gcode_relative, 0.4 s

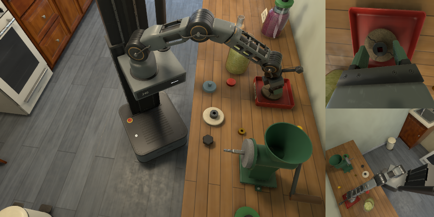R 464 530 63, 15 41 -90, 94 -34 0, 62. Base. Camera 836 -194 890, -51 18 -84, 41 91 -5

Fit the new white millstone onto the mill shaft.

G91 G1 X-3.5 Y-62.1 Z18.3 A-0.5 B0.1 C2.5 S61.6
